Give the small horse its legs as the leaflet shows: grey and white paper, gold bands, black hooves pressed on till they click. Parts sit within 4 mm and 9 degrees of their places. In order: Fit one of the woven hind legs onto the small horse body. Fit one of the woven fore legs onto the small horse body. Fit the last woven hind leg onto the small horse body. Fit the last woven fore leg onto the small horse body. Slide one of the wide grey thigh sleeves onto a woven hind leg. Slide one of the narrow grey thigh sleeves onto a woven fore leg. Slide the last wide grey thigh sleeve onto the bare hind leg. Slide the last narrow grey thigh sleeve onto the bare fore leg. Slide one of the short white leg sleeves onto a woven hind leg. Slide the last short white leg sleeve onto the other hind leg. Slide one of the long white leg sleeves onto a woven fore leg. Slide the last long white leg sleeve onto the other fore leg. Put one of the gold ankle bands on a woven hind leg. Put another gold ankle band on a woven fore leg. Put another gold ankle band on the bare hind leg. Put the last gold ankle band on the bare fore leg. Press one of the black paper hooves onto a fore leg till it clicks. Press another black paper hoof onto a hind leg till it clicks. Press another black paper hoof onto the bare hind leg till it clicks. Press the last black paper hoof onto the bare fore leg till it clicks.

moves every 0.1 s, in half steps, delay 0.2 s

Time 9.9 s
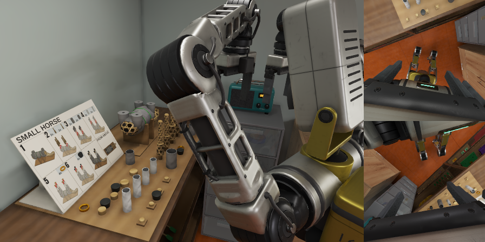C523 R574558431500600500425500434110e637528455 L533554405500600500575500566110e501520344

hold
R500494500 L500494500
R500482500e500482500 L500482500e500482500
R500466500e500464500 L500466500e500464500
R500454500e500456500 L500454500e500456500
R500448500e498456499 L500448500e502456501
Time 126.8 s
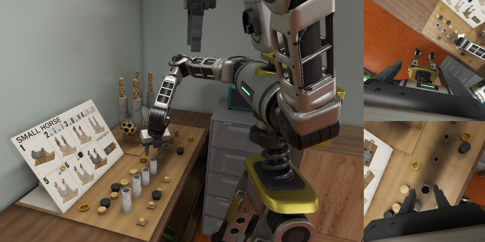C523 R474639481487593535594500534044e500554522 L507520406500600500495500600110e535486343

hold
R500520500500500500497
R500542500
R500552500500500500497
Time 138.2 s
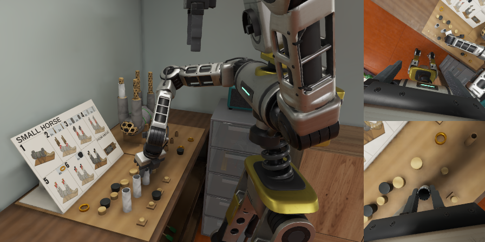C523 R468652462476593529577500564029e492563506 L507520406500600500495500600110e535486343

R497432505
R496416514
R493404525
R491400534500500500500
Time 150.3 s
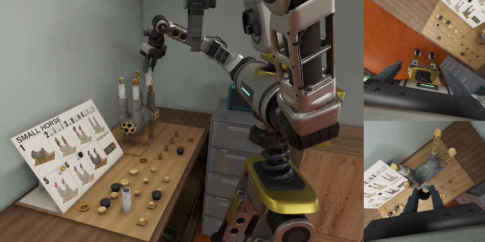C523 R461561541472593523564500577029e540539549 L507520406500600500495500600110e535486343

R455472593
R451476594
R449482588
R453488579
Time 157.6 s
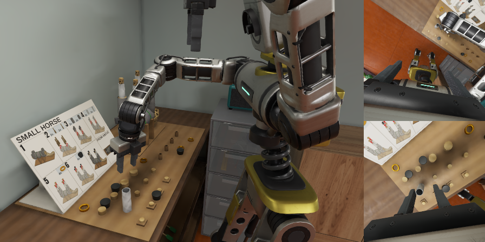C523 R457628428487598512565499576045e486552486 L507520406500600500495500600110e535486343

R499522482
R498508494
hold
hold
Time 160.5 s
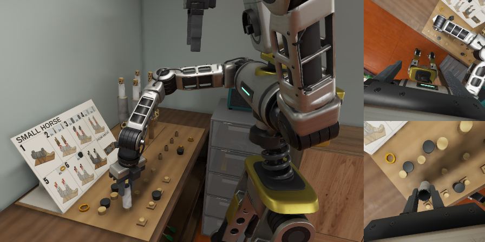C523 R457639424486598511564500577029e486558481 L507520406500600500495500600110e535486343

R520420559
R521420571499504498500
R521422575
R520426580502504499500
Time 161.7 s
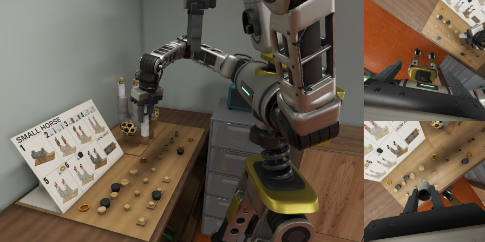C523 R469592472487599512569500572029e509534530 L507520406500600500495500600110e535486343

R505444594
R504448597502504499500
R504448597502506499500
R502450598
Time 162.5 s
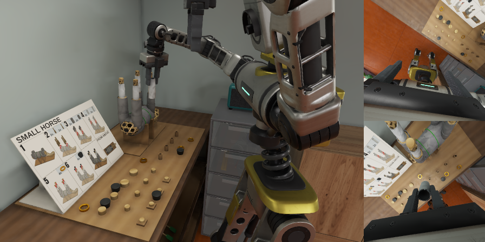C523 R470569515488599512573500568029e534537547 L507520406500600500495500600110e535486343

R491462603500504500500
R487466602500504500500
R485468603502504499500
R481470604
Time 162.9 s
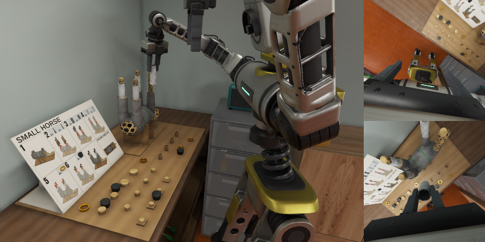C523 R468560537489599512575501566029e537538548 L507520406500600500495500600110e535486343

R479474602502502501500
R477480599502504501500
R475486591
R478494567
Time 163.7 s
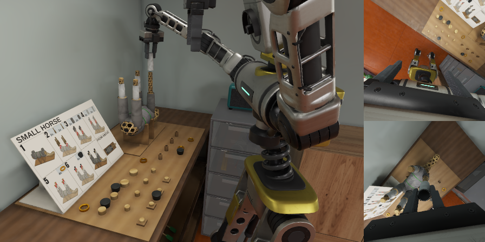C523 R461554570489599513577500564029e530531544 L507520406500600500495500600110e535486343

hold
hold
hold
R500508500
R500518500
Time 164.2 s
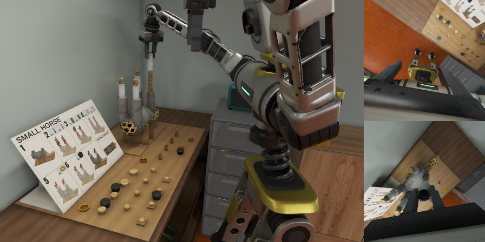C523 R461554570489599513577500564029e529531544 L507520406500600500495500600110e535486343

R500524500
R498524501501500502500
R500528500
R500532500
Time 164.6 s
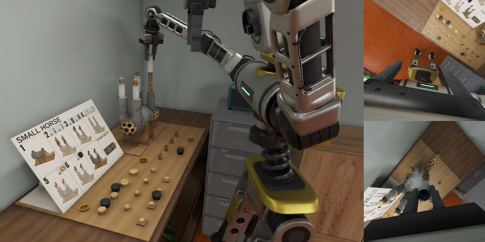C523 R461558570489598513577500564029e531534545 L507520406500600500495500600110e535486343

R500540500
R500550500
R500556500
R500560500
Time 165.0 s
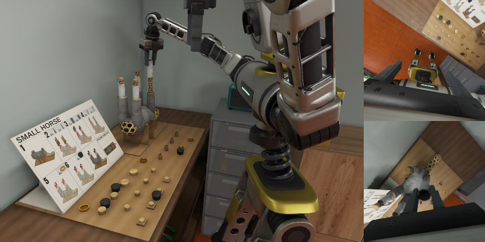C523 R461566570488598514577500564029e534538547 L507520406500600500495500600110e535486343

R500560500
R500558500
R500544500
R500528500
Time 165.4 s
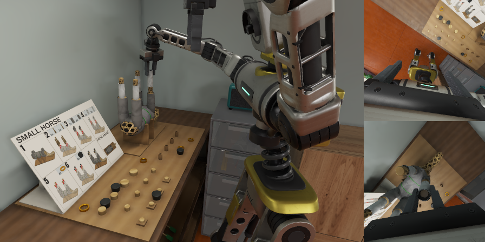C523 R461579570488598514577500564029e537542548 L507520406500600500495500600110e535486343

R502514499
hold
R500500500
hold
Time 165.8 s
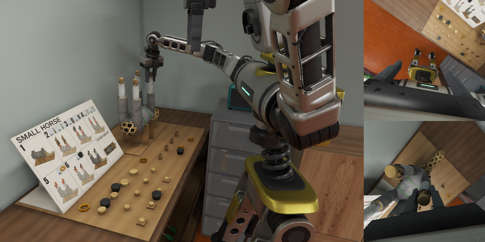C523 R461585570488598514577500564029e538543549 L507520406500600500495500600110e535486343

R500500500500500500516
R500500500
hold
hold
R501502498
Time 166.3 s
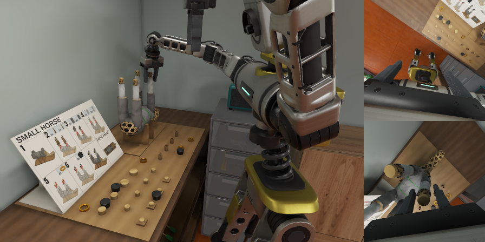C523 R461585570488598514577500564045e537543549 L507520406500600500495500600110e535486343

R511510486
R523520472
R537532456500498500500
R549542441500496500500
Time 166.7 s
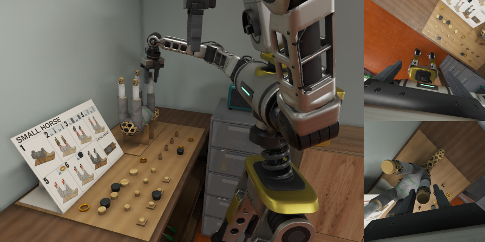C523 R464587567488598514577500564045e541545550 L507520406500600500495500600110e535486343

R553550432500496500500
R551554426500496500505
R547560425501494502500
R540562423501494502500
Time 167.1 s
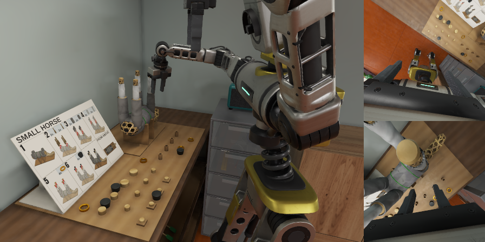C523 R474597553487598514575500566049e553550552 L507520406500600500495500600110e535486343

R533564423500494500500
R525568424500494500500
R514572423501494502500
R504572424501494502500
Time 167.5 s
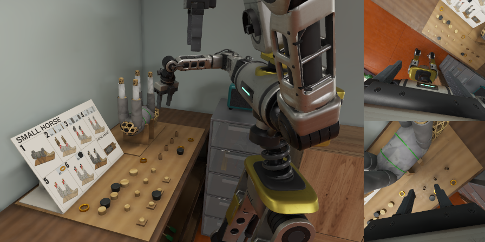C523 R482612536486598515572500570050e557552552 L507520406500600500495500600110e535486343

R495572426500494500500
R483574428500494500500e422494490
R471574431501494502500e406492480 Le499498498
R460572437501494502500e399498470
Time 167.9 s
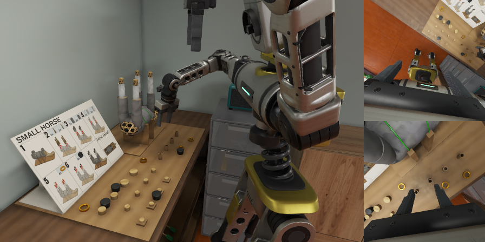C523 R481628520484598515568500573050e545551551 L507520406500600500495500600110e535486343

R448570445501494502500e398506460
R443570450501494502500
R439562458501496502500
R440554466501498502500
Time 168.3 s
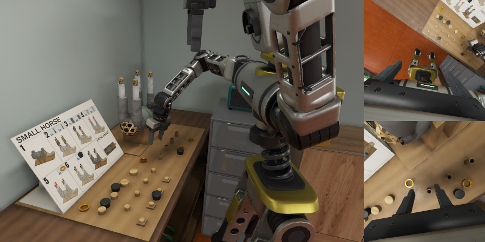C523 R470644507482597516565500576050e522552542 L507520406500600500495500600110e535486343

R452540479501498502500
R470526490
R486510496
R498502499
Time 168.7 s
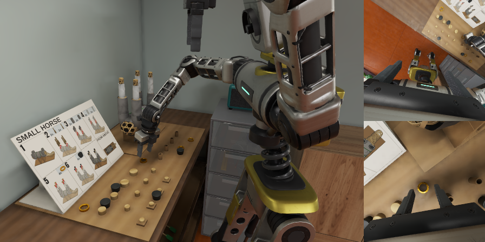C523 R460653502482597516564500577050e511557534 L507520406500600500495500600110e535486343

hold
hold
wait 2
R500512500500500500497
R498524501
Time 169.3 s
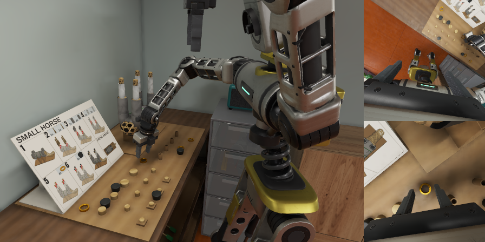C523 R459654502481597516564500577050e511557534 L507520406500600500495500600110e535486343

R498528501500500500497
R500526500
R501520502500500500497
R500516500
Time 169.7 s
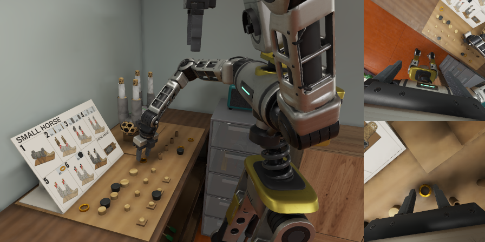C523 R459659502481597516564500577044e510560532 L507520406500600500495500600110e535486343

R500510500
hold
hold
R500500500500500500497
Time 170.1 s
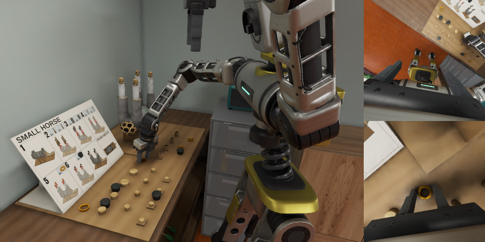C523 R459661502482597516564500577041e509561532 L507520406500600500495500600110e535486343

hold
R500500500500500500497
hold
R500498500500500500497
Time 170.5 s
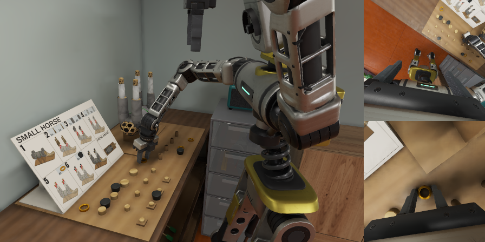C523 R459661502481597516564500577035e509561532 L507520406500600500495500600110e535486343

hold
R500500500500500500497
hold
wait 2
R500486500
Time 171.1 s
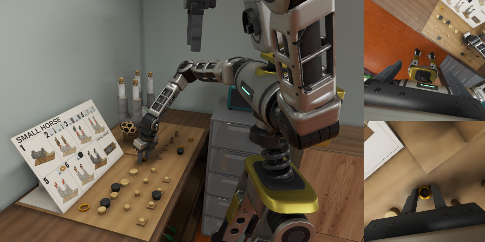C523 R459661502481597516564500577034e509561532 L507520406500600500495500600110e535486343

R498470499
R489462497e502476506
R477458494e493476498
R462444491e487474491
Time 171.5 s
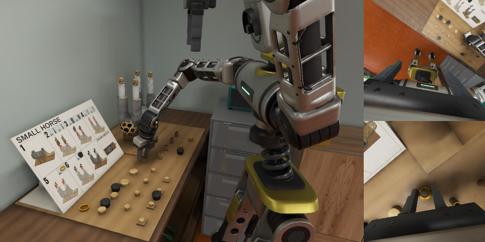C523 R458656502481597516564500577034e510558533 L507520406500600500495500600110e535486343

R449428490
R446418493
R446414495
R448410499
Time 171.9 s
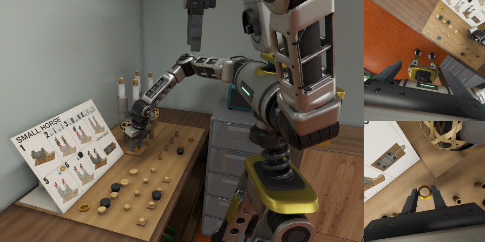C523 R448641500481597516564500577034e507552531 L507520406500600500495500600110e535486343

R451410502
R454408507
R457406511e492462488
R461406516
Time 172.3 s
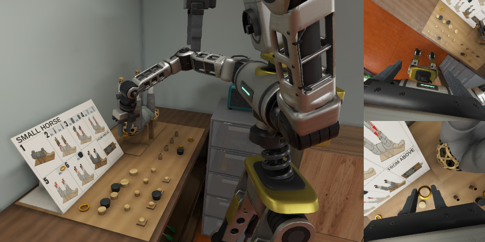C523 R438621500482597516564500577034e506546529 L507520406500600500495500600110e535486343

R466406521
R470404526
R474404531
R479406535
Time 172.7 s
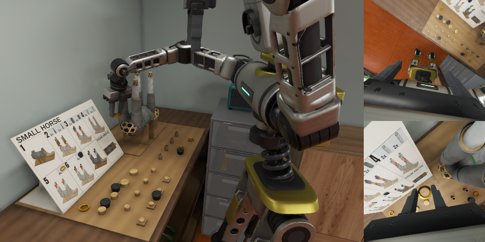C523 R430600505481597515564500577034e505538527 L507520406500600500495500600110e535486343

R484406538
R490408545
R494412550
R501418558
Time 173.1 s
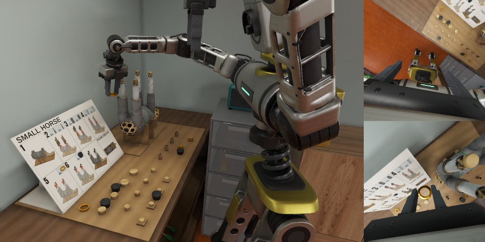C523 R426579513481597515564500577034e506532526 L507520406500600500495500600110e535486343

R509424564
R516444566
R518468561
R516498547e518496520
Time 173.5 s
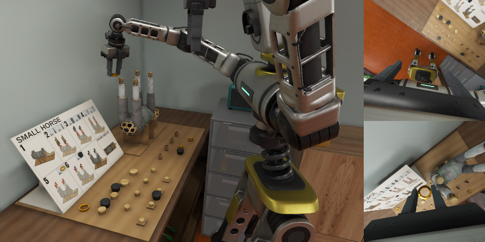C523 R428563527481597515564500577034e508527526 L507520406500600500495500600110e535486343

R512520534
R508530519
R505532509
R501520502
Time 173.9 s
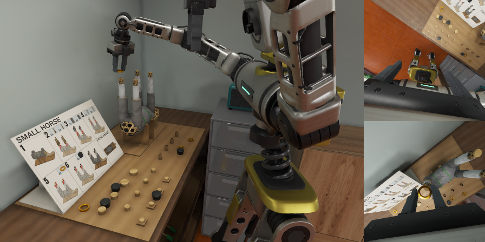C523 R431566535481597515564500577034e512528531 L507520406500600500495500600110e535486343

hold
hold
hold
hold
R500508500
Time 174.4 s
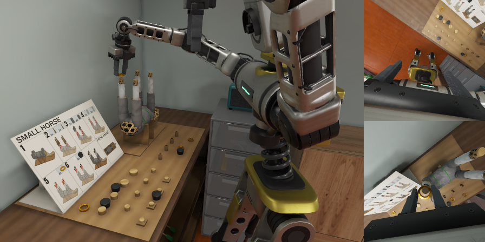C523 R431568535481597516564500577034e512529531 L507520406500600500495500600110e535486343

R502518499
R502524499
R500524500
R501524502
R500522500
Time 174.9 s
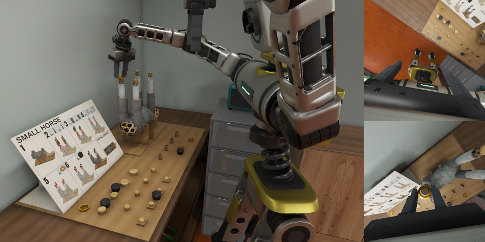C523 R431572535481597516564500577034e513531532 L507520406500600500495500600110e535486343

R500518500
R500514500
R500508500
hold
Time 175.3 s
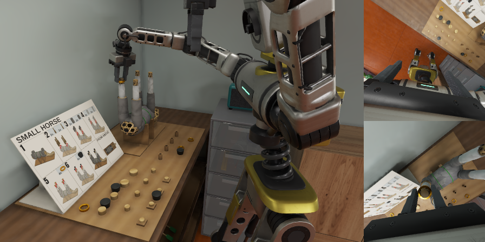C523 R431576535481597516564500577034e513532533 L507520406500600500495500600110e535486343

R500500500
hold
R500500500500500500516
hold
hold
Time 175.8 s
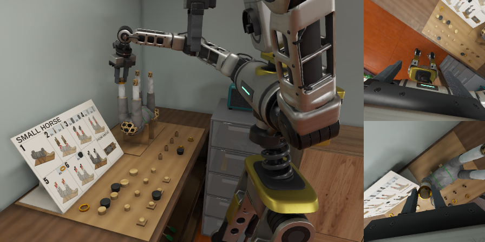C523 R431577535481597516564500577036e513533533 L507520406500600500495500600110e535486343

hold
R501498498
R505486490
R512474478
R520476448501496502500
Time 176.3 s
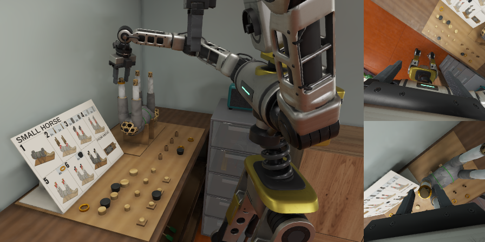C523 R432576534481597516564500577050e513532533 L507520406500600500495500600110e535486343

R523486424501490502500
R522506408501486502500
R518522399501484502500e499496496
R513536398501482502500e491498490
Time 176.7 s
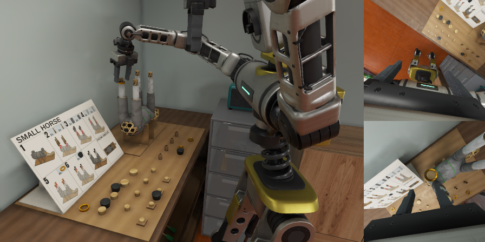C523 R436573519479597515559500581050e515531535 L507520406500600500495500600110e535486343

R509542399499480502500e483502486
R504550403499480504500
R499554406501480504500
R497558407501478504500
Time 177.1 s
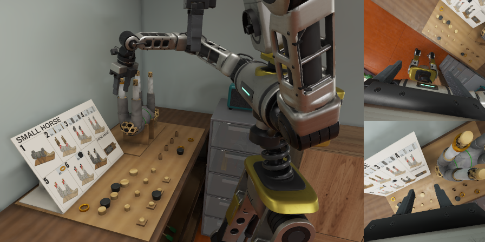C523 R438582497474596512547501588050e512531532 L507520406500600500495500600110e535486343

R493560408499476504500
R490562411499476504500
R489564414499478504500
R485568415501478504500
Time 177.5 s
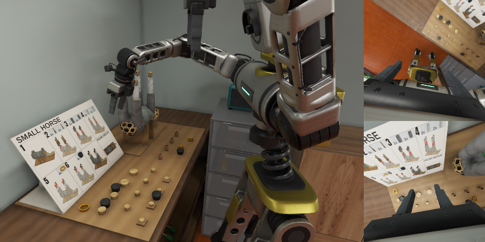C523 R437595477470595508531502595050e503535524 L507520406500600500495500600110e535486343

R484570417502476506500e461520447
R482570420500476506500
R479572423500478506500
R478574425501478504500
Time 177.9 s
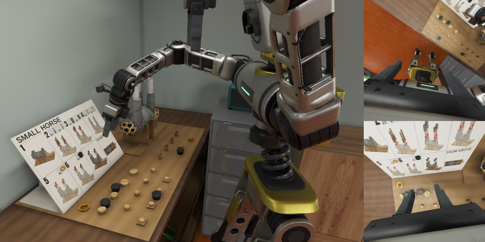C523 R433611458465594503514502599050e494540512 L507520406500600500495500600110e535486343

R476576426501478504500
R472576427502478506500
R470578430502480506500
R469578432499482504500
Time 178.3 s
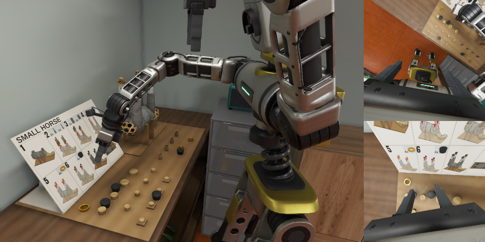C523 R428627442462593498497501600050e488551498 L507520406500600500495500600110e535486343

R468578436499484504500
R468576443501486504500
R470570450501490504500
R477552465501494502500
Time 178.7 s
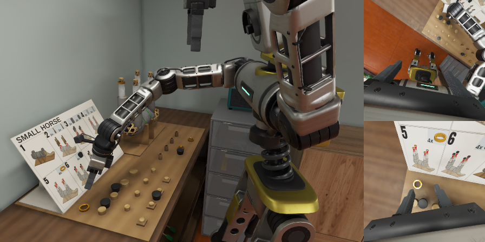C523 R422645427461592494485500599050e487564480 L507520406500600500495500600110e535486343

R484534480
R489516493
hold
hold
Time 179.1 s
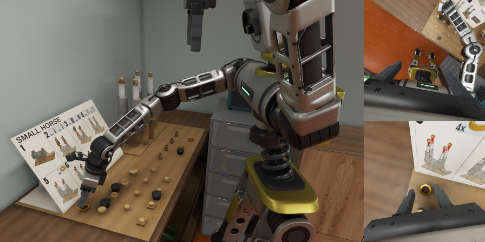C523 R418653422461592493482500598050e489572469 L507520406500600500495500600110e535486343

hold
hold
R501512502500500500497
R501524502
R500528500500500500497
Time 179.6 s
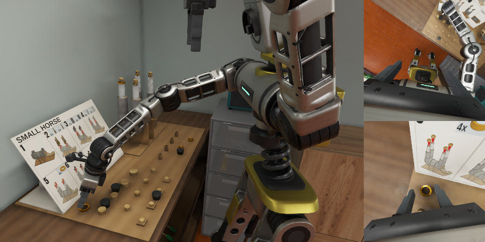C523 R418654422460592493482500598047e490573468 L507520406500600500495500600110e535486343

R500524500
R500522500501500502497
R500518500
R500510500
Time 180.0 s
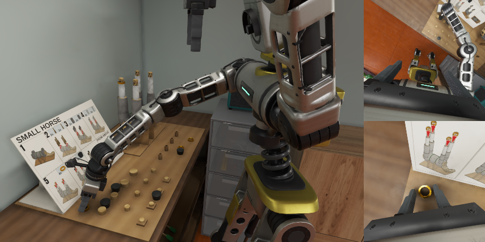C523 R418660422460591493483500598041e492577465 L507520406500600500495500600110e535486343

hold
hold
R500500500500500500497
hold
